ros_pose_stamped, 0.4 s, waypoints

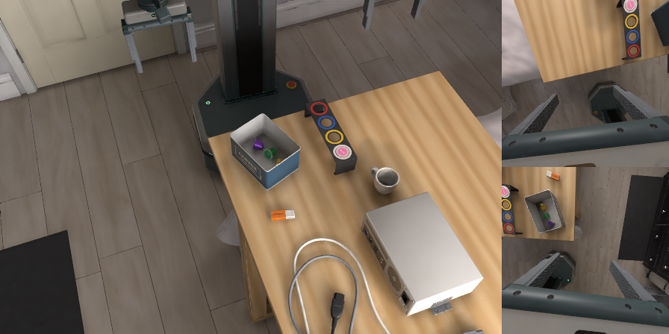R 611 -354 334, 0 0 -100, 0 -100 0, 116. L 543 251 260, 0 0 -100, 0 -100 0, 128. Camera 1527 -364 1187, -55 12 -83, 25 97 -3
right_pose: {position: {x: 0.6105, y: -0.3537, z: 0.3340}, orientation: {x: -1.000, y: 0.001, z: 0.000, w: 0.000}}
right_gripper: {position: 0.1162}
left_pose: {position: {x: 0.5433, y: 0.2514, z: 0.2605}, orientation: {x: -1.000, y: -0.001, z: 0.001, w: 0.000}}
left_gripper: {position: 0.1280}

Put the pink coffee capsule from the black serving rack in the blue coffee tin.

right_pose: {position: {x: 0.6492, y: -0.2711, z: 0.2932}, orientation: {x: -0.999, y: 0.037, z: -0.022, w: -0.006}}
right_gripper: {position: 0.0992}
left_pose: {position: {x: 0.4989, y: 0.2680, z: 0.2609}, orientation: {x: -1.000, y: -0.001, z: 0.001, w: 0.000}}
